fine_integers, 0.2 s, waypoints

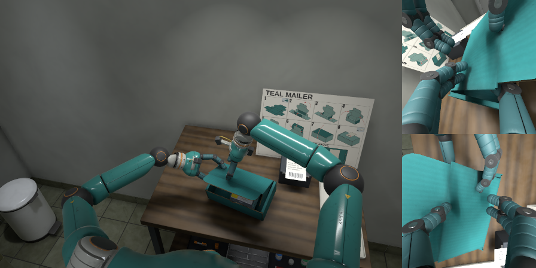R 548 28 983, 9 24 -97, 100 -2 9, 60, tips 0 -39 146, 12 38 147, -12 38 146. L 568 69 940, 29 -86 -41, -82 -1 -57, 12, tips 0 17 147, 12 -10 146, -12 -13 147. Base. Camera -189 -107 1791, 72 23 -65, 26 -96 -6
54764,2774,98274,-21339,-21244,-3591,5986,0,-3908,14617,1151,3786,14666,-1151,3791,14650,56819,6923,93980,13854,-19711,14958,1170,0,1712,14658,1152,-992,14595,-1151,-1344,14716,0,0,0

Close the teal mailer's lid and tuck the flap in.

55473,2560,98731,-21362,-21292,-3658,6105,0,-3990,14608,1151,3819,14669,-1152,3823,14653,56790,6956,93935,13897,-19658,14902,0,0,928,14377,1152,-1004,14604,-1152,-914,14590,-1,15,-2
